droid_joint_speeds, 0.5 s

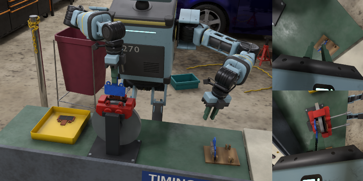R joints 131 6 -103 61 -65 91 -36, 564 -26 361, -1 1 -100, -100 2 1, 5. L joints 94 63 -76 91 95 -88 -125, 489 379 190, -7 -21 -98, -48 86 -15, 26. Torso joints 460. Base. Camera 1724 270 932, -87 -15 -46, -19 98 2

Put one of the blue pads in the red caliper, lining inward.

[-0.03, 0.02, -0.01, 0.06, -0.03, -0.04, 0.00, 1.00, -0.08, -0.07, -0.10, -0.12, -0.36, 0.11, -0.66, 0.77, 0.001, 0.000, 0.000, 0.000]
